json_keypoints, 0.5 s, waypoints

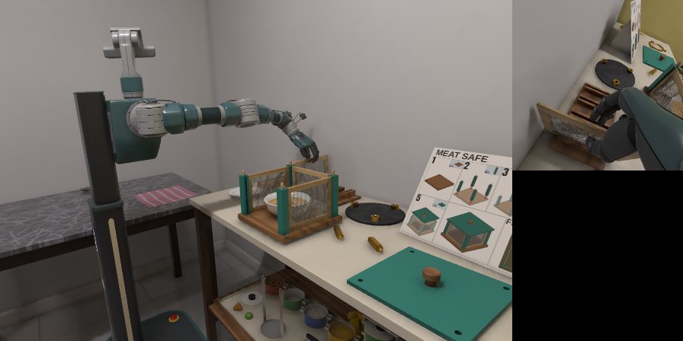R 766 -164 157, 31 1 -95, -1 -100 -1, 24, tips 15 27 124, 24 66 125, 6 66 125, -10 40 66, -22 39 60. Base. Camera -255 -1238 476, 54 81 -24, 82 -56 -5
{"arm": {"points": [728.0, -164.7, 271.0, 765.7, -142.2, 157.2, 765.3, -185.9, 156.9], "thumb": [14.7, 27.4, 124.2], "index": [24.0, 66.1, 125.0], "middle": [5.8, 66.2, 125.3], "ring": [-9.8, 40.1, 65.8], "little": [-21.6, 38.8, 60.1]}, "base": [0.0, 0.0, 0.000]}

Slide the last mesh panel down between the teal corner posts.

{"arm": {"points": [728.3, -164.0, 270.5, 766.0, -145.1, 156.6, 765.7, -181.7, 156.3], "thumb": [14.7, 32.4, 124.2], "index": [24.0, 62.1, 125.0], "middle": [5.8, 61.2, 125.3], "ring": [-9.9, 40.2, 65.4], "little": [-21.4, 38.7, 60.0]}}
